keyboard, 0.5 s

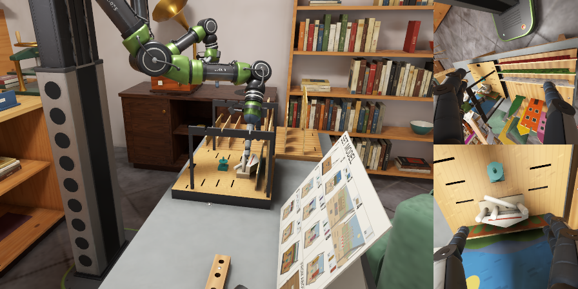R 118 415 1024, 0 100 2, 28 -2 96, 126, tips 0 -73 146, 12 71 146, -12 72 147. L -35 280 1502, -12 83 -55, 51 53 68, 126, tips 0 75 146, 12 -74 147, -12 -75 147. Base. Camera 529, 0 38 93, 100 0 0

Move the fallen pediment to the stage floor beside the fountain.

R> d3 f12 s1 e1 l1
